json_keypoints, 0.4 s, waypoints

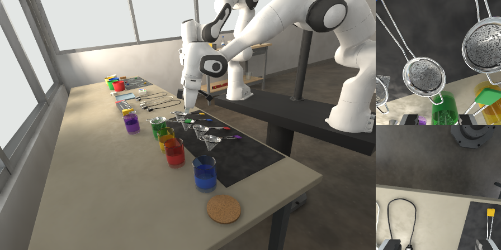R 446 -368 212, 0 0 -100, 0 100 0, 80. L 713 -63 124, 23 -13 -96, 52 85 1, 42. Camera 1139 613 430, -48 -76 -44, -82 57 -10
{"right": {"points": [445.9, -367.7, 332.4, 445.8, -417.6, 212.4, 445.8, -317.6, 212.4]}, "left": {"points": [684.8, -46.9, 240.0, 728.9, -36.1, 124.6, 696.8, -89.2, 124.1]}}

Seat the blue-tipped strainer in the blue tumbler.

{"right": {"points": [445.6, -367.7, 332.4, 445.6, -417.7, 212.4, 445.6, -317.7, 212.4]}, "left": {"points": [599.4, -73.3, 219.7, 639.7, -46.6, 105.6, 631.2, -108.0, 105.1]}}
